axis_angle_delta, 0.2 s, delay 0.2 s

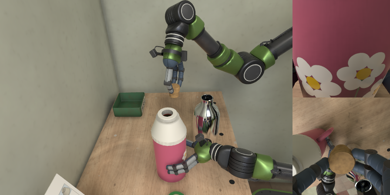R 630 87 298, 2 0 -100, -20 -98 0, 32, tips 0 -25 144, 12 24 146, -12 23 146. L 630 207 79, 97 18 -18, 18 -98 0, 104, tips 0 59 146, 12 -62 147, -12 -62 147. Camera 507 735 686, 28 -79 -54, -96 -26 -11

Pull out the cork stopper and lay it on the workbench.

right position: -1.1 -6.9 -8.7; rotation: -0.04 -0.03 -1.00 4.3; gripper: 1.7; thumb: 0.0 3.5 -1.7; index: 0.0 -3.1 -1.4; middle: 0.0 -3.0 -1.3
left position: 0.0 0.0 -0.1; rotation: -0.87 0.50 -0.03 0.1; gripper: 9.0; thumb: 0.0 -4.5 -0.4; index: 0.0 3.8 0.0; middle: 0.0 3.8 -0.1
